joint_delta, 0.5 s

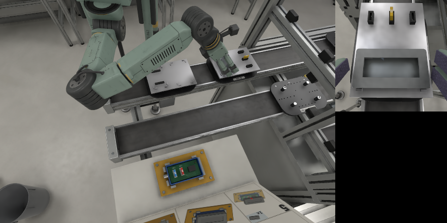R joints -1 98 -64 120 -80 68 16, 349 482 61, -23 60 -76, 93 36 0, 117. Torso joints 619. Base. Camera 834 279 568, -43 -1 -90, -9 100 4

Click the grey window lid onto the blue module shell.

R500500500500500500500474
